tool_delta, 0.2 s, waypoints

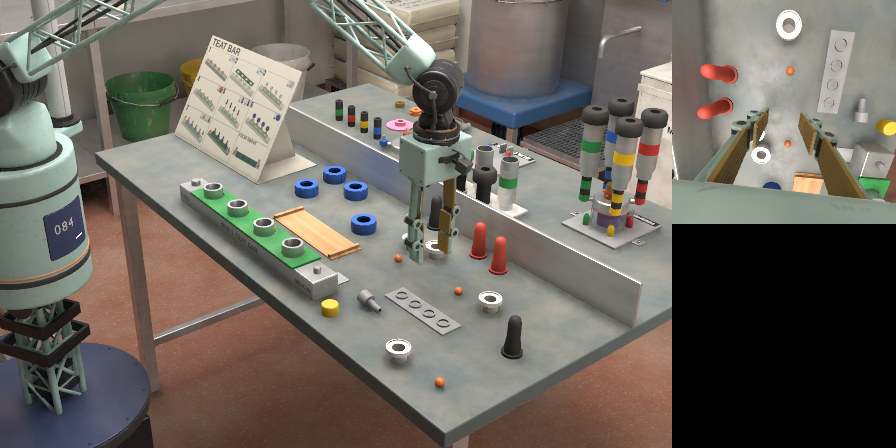R 189 869 1526, 0 100 0, -83 0 -56, 61. Base. Camera 939, 0 47 88, 100 0 0

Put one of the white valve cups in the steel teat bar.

R485483492500500497500 B500500500
